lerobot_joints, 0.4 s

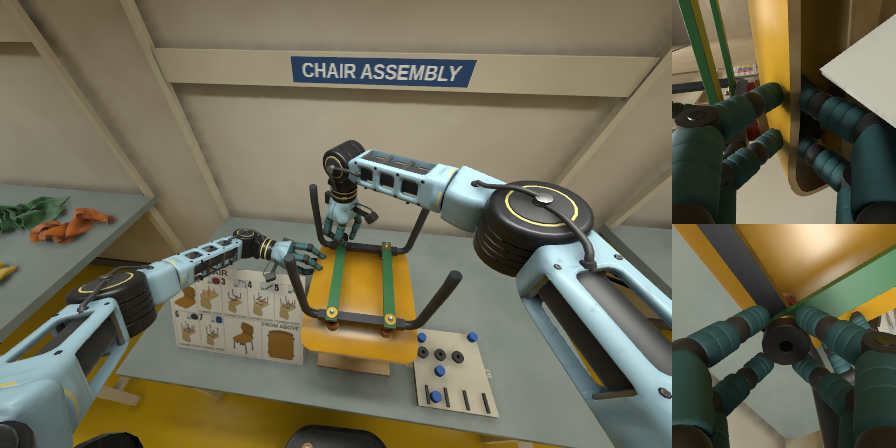R joints 96 -1 -101 54 -79 84 88, 547 25 1059, 0 0 -100, -82 57 0, 16, tips 19 -17 131, 19 15 131, -19 13 131, -19 -15 131. L joints 56 36 -82 55 -19 73 61, 512 88 979, -11 -98 -17, 10 16 -98, 1, tips 19 10 130, 19 -7 130, -19 -7 131, -19 11 130. Torso joints 798. Base. Camera 138 7 1502, 71 6 -70, 8 -100 0
{"right_j1.pos": 95.7, "right_j2.pos": -0.8, "right_j3.pos": -101.5, "right_j4.pos": 54.4, "right_j5.pos": -78.6, "right_j6.pos": 84.0, "right_j7.pos": 88.5, "right_grip.pos": 14, "right_thumb_x.pos": 18.9, "right_thumb_y.pos": -16.8, "right_thumb_z.pos": 131.2, "right_index_x.pos": 18.6, "right_index_y.pos": 15.2, "right_index_z.pos": 130.8, "right_middle_x.pos": -18.6, "right_middle_y.pos": 13.5, "right_middle_z.pos": 130.6, "right_ring_x.pos": -18.6, "right_ring_y.pos": -15.3, "right_ring_z.pos": 130.9, "left_j1.pos": 55.9, "left_j2.pos": 36.1, "left_j3.pos": -82.0, "left_j4.pos": 55.4, "left_j5.pos": -19.0, "left_j6.pos": 72.5, "left_j7.pos": 61.1, "left_grip.pos": 1, "left_thumb_x.pos": 18.9, "left_thumb_y.pos": 9.9, "left_thumb_z.pos": 129.6, "left_index_x.pos": 18.6, "left_index_y.pos": -7.0, "left_index_z.pos": 130.3, "left_middle_x.pos": -18.6, "left_middle_y.pos": -6.6, "left_middle_z.pos": 130.6, "left_ring_x.pos": -18.6, "left_ring_y.pos": 10.7, "left_ring_z.pos": 129.9, "t1.pos": 798.2, "forward.pos": 0.0, "left.pos": 0.0, "turn_left.pos": 0.0}

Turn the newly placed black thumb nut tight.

{"right_j1.pos": 94.5, "right_j2.pos": -0.6, "right_j3.pos": -99.5, "right_j4.pos": 54.7, "right_j5.pos": -80.9, "right_j6.pos": 85.0, "right_j7.pos": 35.3, "right_grip.pos": 16, "right_thumb_x.pos": 17.9, "right_thumb_y.pos": -16.8, "right_thumb_z.pos": 131.2, "right_index_x.pos": 18.6, "right_index_y.pos": 16.9, "right_index_z.pos": 131.3, "right_middle_x.pos": -18.6, "right_middle_y.pos": 18.0, "right_middle_z.pos": 131.4, "right_ring_x.pos": -18.6, "right_ring_y.pos": -17.3, "right_ring_z.pos": 130.9, "left_j1.pos": 56.2, "left_j2.pos": 36.4, "left_j3.pos": -82.2, "left_j4.pos": 55.7, "left_j5.pos": -19.4, "left_j6.pos": 72.2, "left_j7.pos": 61.4, "left_grip.pos": 0, "left_thumb_x.pos": 18.9, "left_thumb_y.pos": -17.1, "left_thumb_z.pos": 111.7, "left_index_x.pos": 18.6, "left_index_y.pos": 25.0, "left_index_z.pos": 109.2, "left_middle_x.pos": -18.6, "left_middle_y.pos": 26.5, "left_middle_z.pos": 108.4, "left_ring_x.pos": -17.6, "left_ring_y.pos": -29.2, "left_ring_z.pos": 94.0, "t1.pos": 798.2, "forward.pos": 0.1, "left.pos": -0.1, "turn_left.pos": 0.0}
